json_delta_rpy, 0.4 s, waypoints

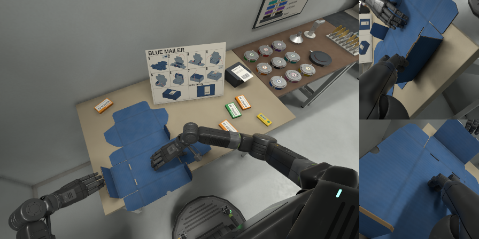R 423 79 -3, 0 2 -100, -1 100 2, 96, tips 15 -37 105, 21 130 107, 4 131 108, -13 131 105, -31 125 83. L 446 466 77, 37 10 -92, -1 99 10, 96, tips 15 36 106, 19 -133 104, 4 -130 108, -13 -131 104, -31 -125 83. Base. Camera 156 176 885, 45 -24 -86, -45 -89 1

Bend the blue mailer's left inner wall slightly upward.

{"right": {"position": {"x": -1.0, "y": 0.1, "z": -4.7}, "rotation": {"roll": 0.0, "pitch": 0.3, "yaw": 0.1}, "thumb": {"thumb_x": 1.0, "thumb_y": 2.0, "thumb_z": 2.0}, "index": {"index_x": -0.1, "index_y": 0.0, "index_z": -0.1}, "middle": {"middle_x": 0.2, "middle_y": -1.7, "middle_z": 1.1}, "ring": {"ring_x": 0.0, "ring_y": 0.1, "ring_z": -0.1}, "little": {"little_x": 0.0, "little_y": 0.5, "little_z": 0.3}}, "left": {"position": {"x": 15.4, "y": 54.2, "z": 11.1}, "rotation": {"roll": 2.8, "pitch": 0.0, "yaw": 0.0}, "thumb": {"thumb_x": 0.2, "thumb_y": 0.0, "thumb_z": 0.3}, "index": {"index_x": 2.8, "index_y": -2.1, "index_z": -1.1}, "middle": {"middle_x": 0.1, "middle_y": 0.3, "middle_z": 0.7}, "ring": {"ring_x": 0.1, "ring_y": 0.0, "ring_z": -0.1}, "little": {"little_x": 0.0, "little_y": -0.5, "little_z": 0.3}}}
